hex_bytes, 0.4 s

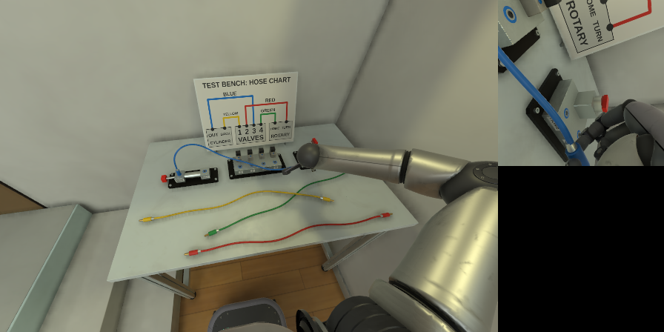R 241 494 446, 44 90 4, 8 -8 99, 3, tips 13 26 90, 15 47 93, 6 38 53, -9 36 47. Base. Camera 581, 0 74 67, 100 0 0

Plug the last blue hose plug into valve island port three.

88D80865A752AA2A9CFFF800800800800800800800800800800800800800800800
